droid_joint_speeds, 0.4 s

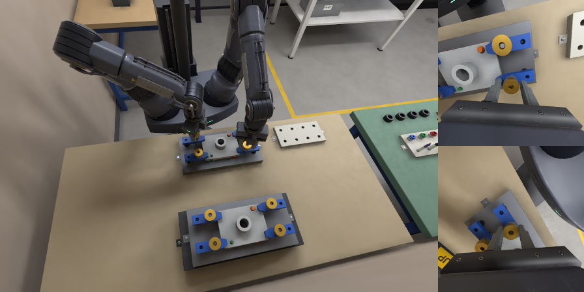R joints -2 25 43 121 -36 62 -165, 309 -48 102, 0 0 -100, -79 61 0, 33. L joints -54 31 -47 107 3 55 163, 417 133 101, 0 0 -100, 42 91 0, 41. Torso joints 513. Base. Camera 769 -155 833, -45 21 -87, 34 94 6

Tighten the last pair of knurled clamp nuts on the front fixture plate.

[0.00, 0.00, 0.00, 0.00, 0.00, 0.00, -0.03, 0.80, 0.00, 0.00, 0.00, 0.00, 0.00, 0.01, 0.03, 0.80, 0.000, 0.000, 0.000, 0.000]
